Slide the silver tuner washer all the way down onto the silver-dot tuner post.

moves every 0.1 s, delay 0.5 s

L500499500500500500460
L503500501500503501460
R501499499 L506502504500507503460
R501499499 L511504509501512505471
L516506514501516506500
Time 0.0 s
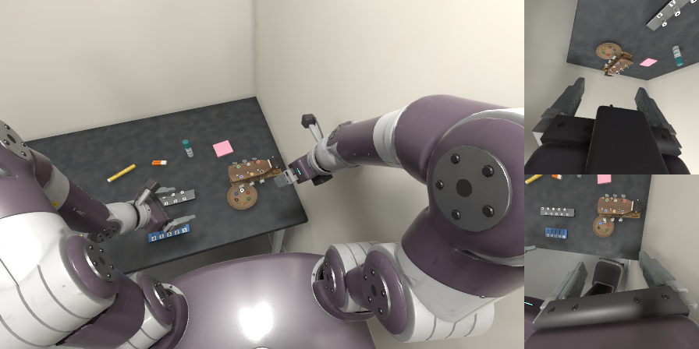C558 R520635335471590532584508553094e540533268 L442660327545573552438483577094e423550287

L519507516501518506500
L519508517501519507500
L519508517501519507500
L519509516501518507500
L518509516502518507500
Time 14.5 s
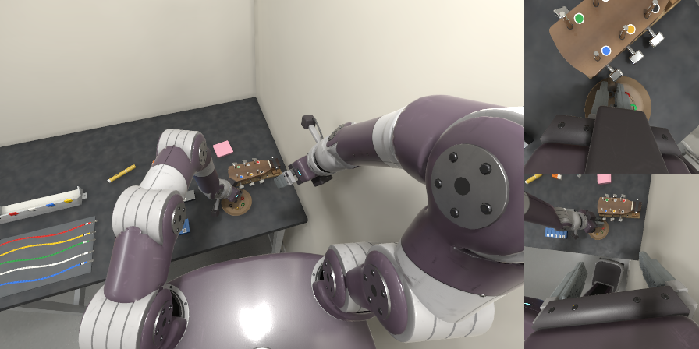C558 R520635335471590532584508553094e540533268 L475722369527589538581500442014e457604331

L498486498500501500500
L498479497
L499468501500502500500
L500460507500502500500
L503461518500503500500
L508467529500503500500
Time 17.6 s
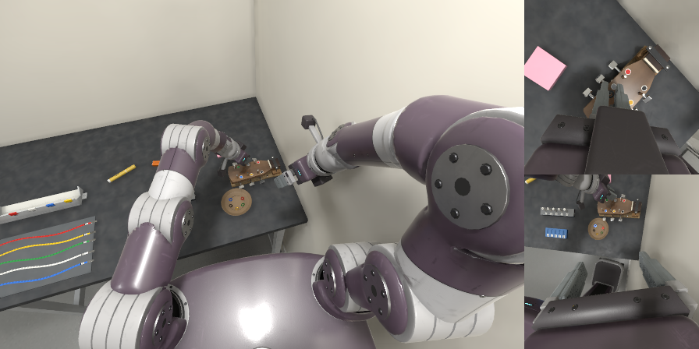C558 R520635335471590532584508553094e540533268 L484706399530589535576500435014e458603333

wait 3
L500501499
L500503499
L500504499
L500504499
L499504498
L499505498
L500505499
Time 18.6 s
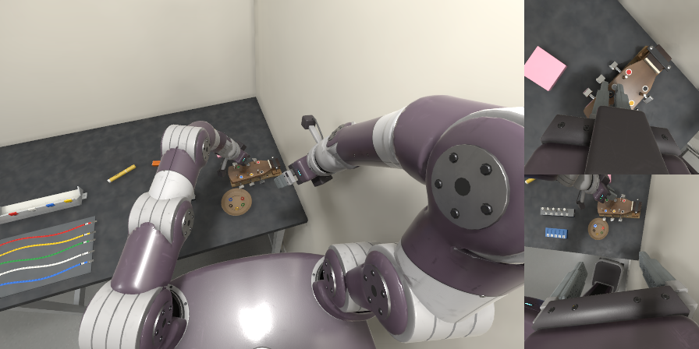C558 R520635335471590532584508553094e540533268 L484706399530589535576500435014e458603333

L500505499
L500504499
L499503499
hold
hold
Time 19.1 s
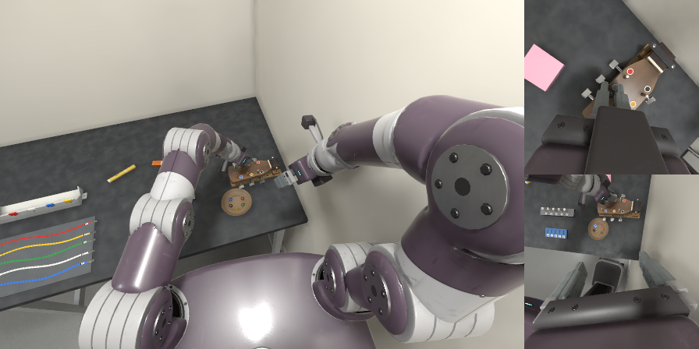C558 R520635335471590532584508553094e540533268 L484709399530589535576500435014e458606333

L500499499
hold
L500499498500500500508
hold
hold
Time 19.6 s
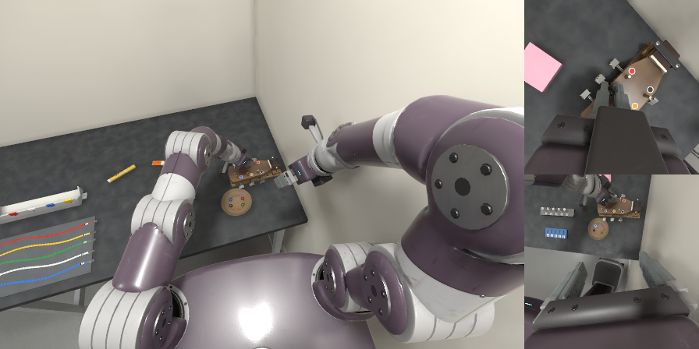C558 R520635335471590532584508553094e540533268 L484711399530589535576500435014e458608334

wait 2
L499496499
L499492499
L499485499
L499479497
L497469495
L495461493
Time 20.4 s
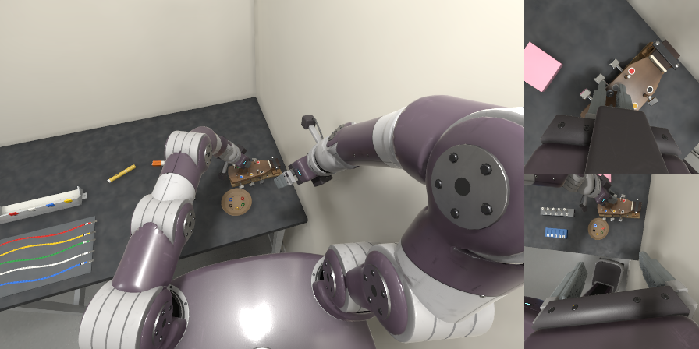C558 R520635335471590532584508553094e540533268 L484711399530589535576500435022e458608334

L493457490500500500500
L491458488
L491464488
L493473490
L496486494
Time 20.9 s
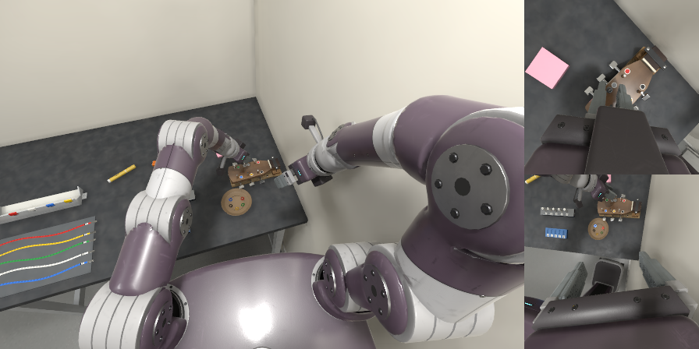C558 R520635335471590532584508553094e540533268 L483700398530588535576500435022e458599333

hold
hold
hold
hold
hold
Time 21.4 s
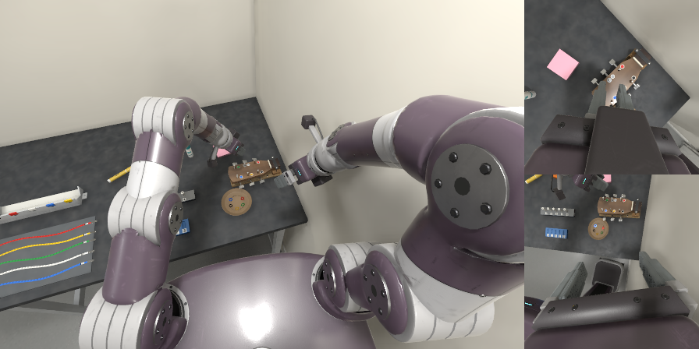C558 R520635335471590532584508553094e540533268 L479683394530588536576500435022e455580328

hold
hold
hold
hold
hold
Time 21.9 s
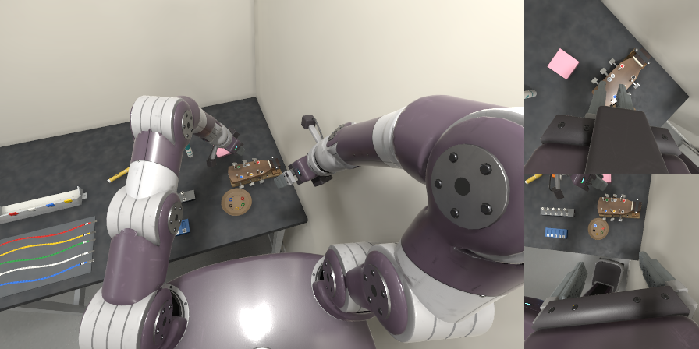C558 R520635335471590532584508553094e540533268 L479682394530589535576500435022e455579328

hold
hold
hold
hold
hold
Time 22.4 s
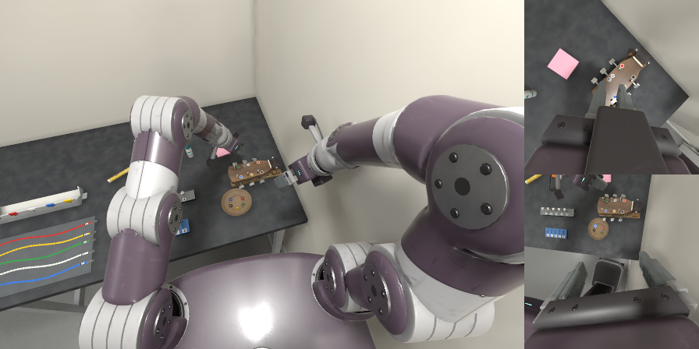C558 R520635335471590532584508553094e540533268 L479682394530589535576500435022e455579328

done
